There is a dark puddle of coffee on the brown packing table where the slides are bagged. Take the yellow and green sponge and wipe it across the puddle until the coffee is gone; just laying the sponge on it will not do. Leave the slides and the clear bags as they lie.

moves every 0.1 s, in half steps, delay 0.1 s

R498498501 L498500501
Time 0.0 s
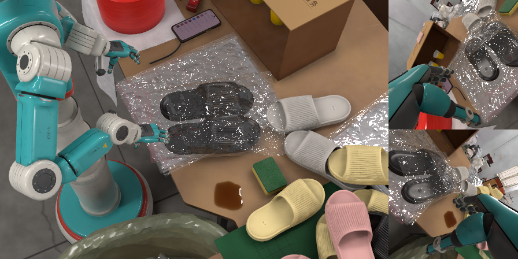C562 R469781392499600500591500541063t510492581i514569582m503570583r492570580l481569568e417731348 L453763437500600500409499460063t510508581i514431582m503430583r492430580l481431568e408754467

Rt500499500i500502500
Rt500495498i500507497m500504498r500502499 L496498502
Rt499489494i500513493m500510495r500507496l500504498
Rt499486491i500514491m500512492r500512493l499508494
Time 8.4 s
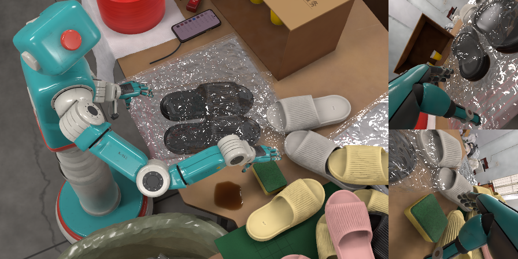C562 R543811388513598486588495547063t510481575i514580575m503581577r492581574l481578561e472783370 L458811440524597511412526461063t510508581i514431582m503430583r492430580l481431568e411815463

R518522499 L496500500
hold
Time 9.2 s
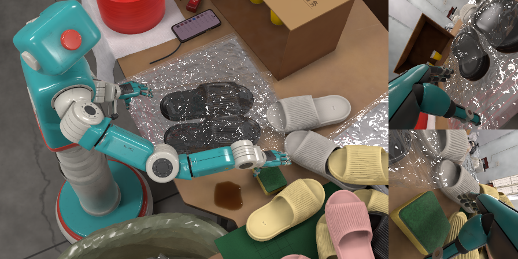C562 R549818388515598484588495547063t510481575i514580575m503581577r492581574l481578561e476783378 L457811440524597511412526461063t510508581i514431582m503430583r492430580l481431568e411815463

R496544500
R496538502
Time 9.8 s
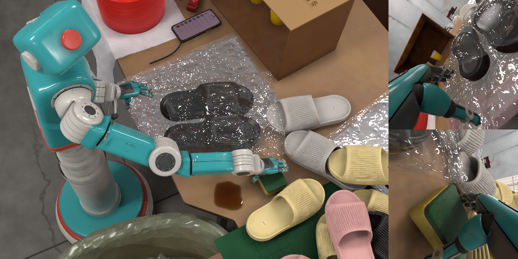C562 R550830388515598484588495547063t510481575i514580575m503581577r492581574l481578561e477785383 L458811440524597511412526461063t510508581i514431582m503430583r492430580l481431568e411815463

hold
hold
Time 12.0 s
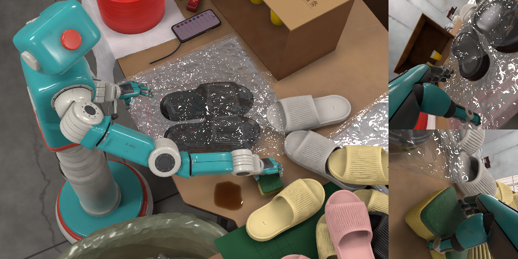C562 R549829388515598484588495548047t511497582i513555583m502554582r492553580l481552572e477785383 L457811440524597511412526461063t510508581i514431582m503430583r492430580l481431568e411815463

R475466491500496500500t499513500l500498500
R460472486500492500500t499512500
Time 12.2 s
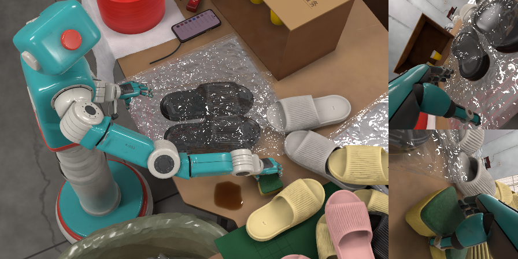C562 R549828388515598484588495548044t511500582i513554583m502554583r491552580l481552572e476786380 L458811440524597510412526461063t510508581i514431582m503430583r492430580l481431568e411815463

R455484484500490500500i500494500
R467492491500492500500t499511500m500497500r500496500l501498500
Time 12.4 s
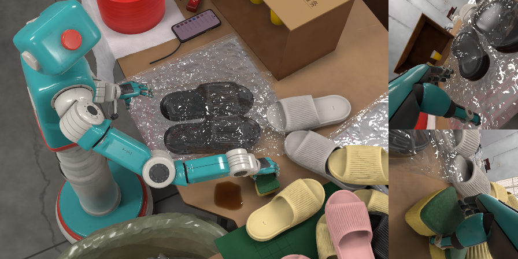C562 R545825386515598484586495550042t511502582i513554583m502553583r491552581l481551572e472787374 L457811440524597511412526461063t510508581i514431582m503430583r492430580l481431568e411815463

hold
Rt499511500i500494499m500497499
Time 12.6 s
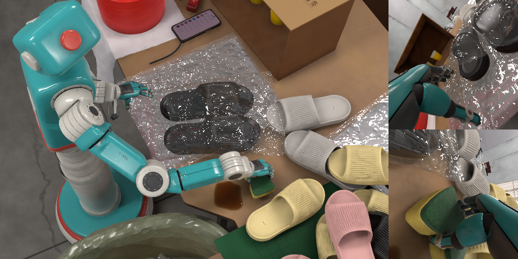C562 R541824385515598485585495553041t511502582i513554583m502553583r491551581l481551572e470788370 L457811440524597511412526461063t510508581i514431582m503430583r492430580l481431568e411815463

Rt499512500i500493499
Rl500498500
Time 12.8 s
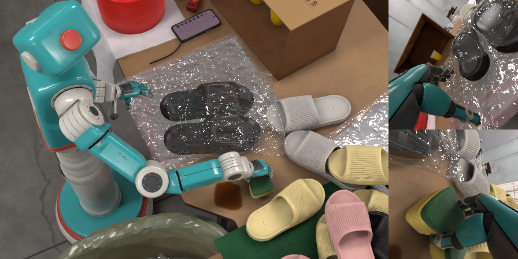C562 R541824385515598485585495553041t511502582i513553583m502552583r491551581l482550572e469788370 L458811440524597510412526461063t510508581i514431582m503430583r492430580l481431568e411815463

hold
R497498499
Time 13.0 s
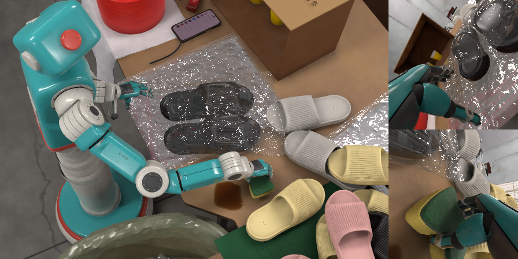C562 R541824385515598485585495553040t511502582i513552583m502552582r491551581l482550572e469788370 L458811440524597511412526461063t510508581i514431582m503430583r492430580l481431568e411815463

hold
R498498501
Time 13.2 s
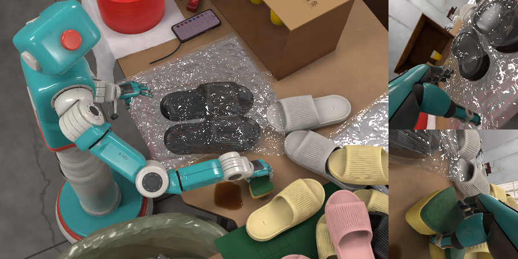C562 R542824385515598485585495553040t511502582i513552583m502552582r491550581l482549572e470788370 L457811440524597511412526461063t510508581i514431582m503430583r492430580l481431568e411815463

hold
hold
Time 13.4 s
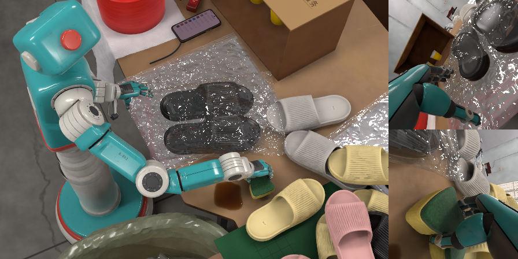C562 R542825385515598485585495553040t511502582i513552583m502552582r491550581l482549572e470788370 L457811440524597511412526461063t510508581i514431582m503430583r492430580l481431568e411815463

hold
R486508496499498498500
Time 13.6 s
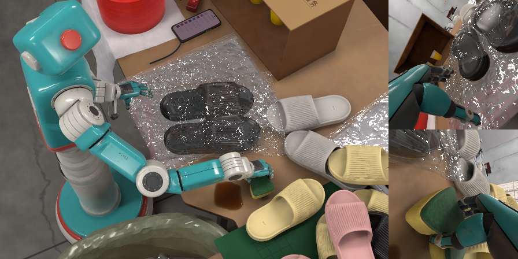C562 R542825385515598485585495553040t511502582i513552583m502552582r491550581l482549572e470788370 L457811440524597511412526461063t510508581i514431582m503430583r492430580l481431568e411815463

R477520492499496498500m500498500
R472526490500494500500
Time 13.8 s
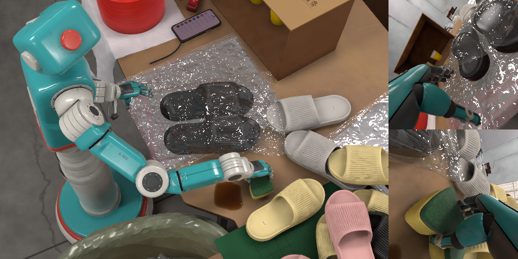C562 R541825384516598485584495554040t511502582i513552583m502552582r491550581l482549572e469788369 L458811440524597510412526461063t510508581i514431582m503430583r492430580l481431568e411815463

R470524491
R463516486500498500500r501497499
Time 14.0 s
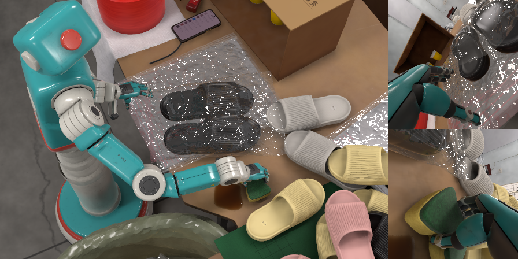C562 R539828383516598485583495555040t511502582i513552583m502551582r491550581l482549572e467789367 L457811440524597511412526461063t510508581i514431582m503430583r492430580l481431568e411815463

R456506478
R452502471r500496500
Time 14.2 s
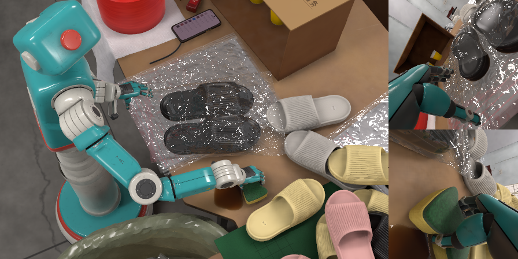C562 R535830382517598485583494556038t511504583i513553583m502551583r491551581l482550572e464790364 L458811440524597510412526461063t510508581i514431582m503430583r492430580l481431568e411815463

R452502467500500500500t500510499m500497499l500498500
R449500466
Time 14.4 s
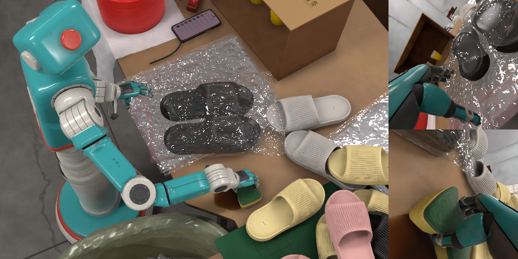C562 R531830379517598486582494556038t511504583i513553583m502551583r492551580l482550572e460789360 L457811440524597510412526461063t510508581i514431582m503430583r492430580l481431568e411815463

R446500473t500510499i501493499r501495499l500497500
R444500481t500511499i501492499m501496499r501494499l500496500e469454460
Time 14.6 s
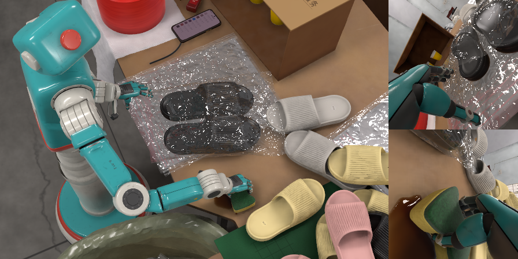C562 R526830376517597486582494556037t511505582i513553583m502551582r491550581l482550572e456786355 L457811440524597510412526461063t510508581i514431582m503430583r492430580l481431568e411815463

R443500488
R443500492i500492499m500496500
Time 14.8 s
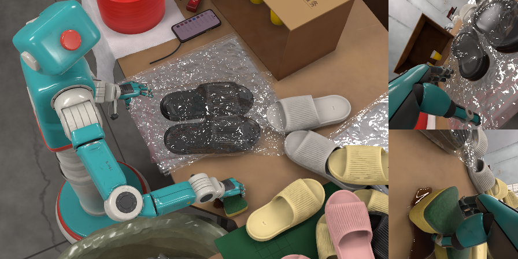C562 R521830373517597485582494556036t511505582i513552582m502551582r492549581l482549572e453781350 L457811440524597511412526461063t510508581i514431582m503430583r492430580l481431568e411816463

R450500496t500511499m500496500l500497500
R470500503r500495500
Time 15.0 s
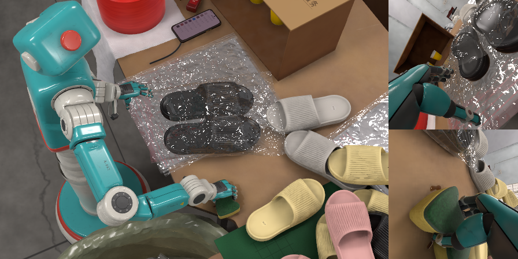C562 R516830372517597485582494556035t511506582i514551582m503550582r492549581l481548572e450776347 L457811440524597511412526461063t510508581i514431582m503430583r492430580l481431568e411816463

R491500512t500512499i500492499m500496499l500497500
R514500522
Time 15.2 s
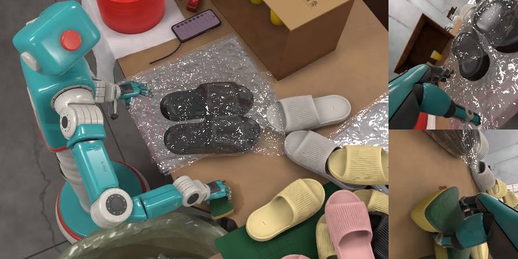C562 R513830372517597486582494557034t511506582i513551582m503549582r492548581l481547572e448776346 L457811440524597511412526461063t510508581i514431582m503430583r492430580l481431568e411816463

R532498526r500495499
R545498523
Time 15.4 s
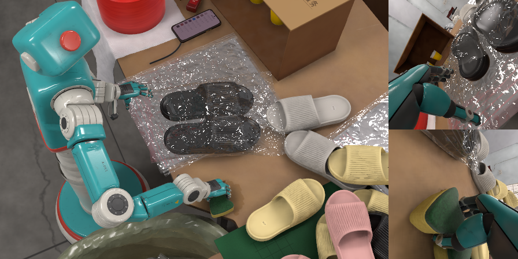C562 R514831374517598486582494556034t510504582i513548582m502547582r491547581l481547572e450776347 L457811439524597511412526461063t510508581i514431582m503430583r492430580l481431568e411816463

R550498520l501498500
R553498517
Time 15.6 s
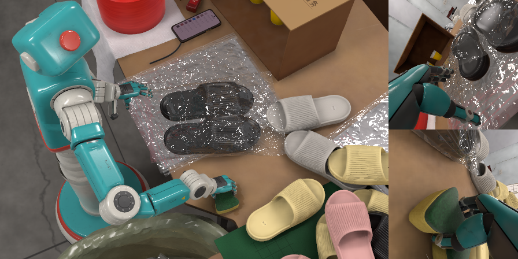C562 R518831377516598485583495556034t511504582i513548582m502547582r491546581l481546572e453779350 L457811440524597511412526461063t510508581i514431582m503430583r492430580l481431568e411816463

R553500514
R552498515
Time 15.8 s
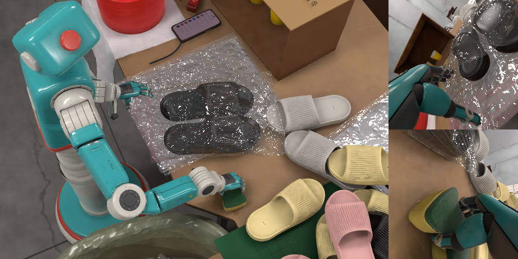C562 R524830378516598485582495556034t512504582i513548582m502547582r491546581l482546572e456784354 L457811440524597511412526461063t510508581i514431582m503430583r492430580l481431568e411816463

R549494519
R551482522500504500500
